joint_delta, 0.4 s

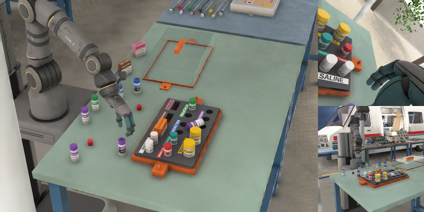R joints 24 -5 2 120 -18 27 26, 444 -169 108, 4 -3 -100, 82 -57 5, 41, tips 13 12 105, 18 66 105, 3 66 105. Torso joints 465. Camera 1003 -1361 1120, -29 77 -58, 94 34 -1

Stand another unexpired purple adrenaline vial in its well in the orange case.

R543373359615621509258501t500500500i500500500m500500500
